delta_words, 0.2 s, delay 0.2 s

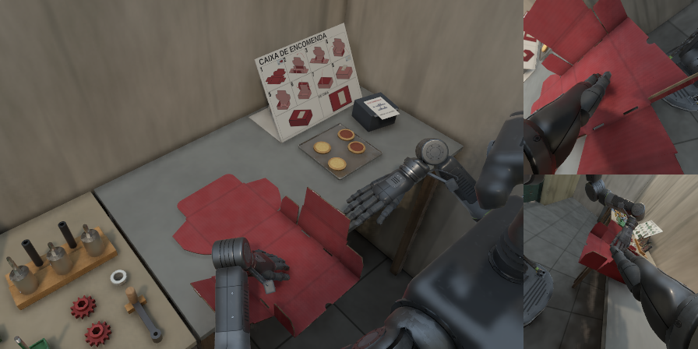R 312 901 732, -21 97 -12, -84 -25 -48, 29, tips 56 104 74, 27 143 97, 5 152 104, -17 145 97, -40 123 85. L -12 987 567, -15 98 -13, -68 -20 -70, 30, tips 55 -104 74, 27 -143 96, 4 -154 102, -17 -145 97, -40 -123 85. Base. Camera 1838, 0 71 71, 100 0 0

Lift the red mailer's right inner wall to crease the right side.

R right 34 up 31 away 7 tipaway 0 open 3i500500501m500505493r500500500 L down 8 near 4 tipnear 3 tipleft 2 close 15t500500500i500500501m500514513r500501501l500500500 B500500500
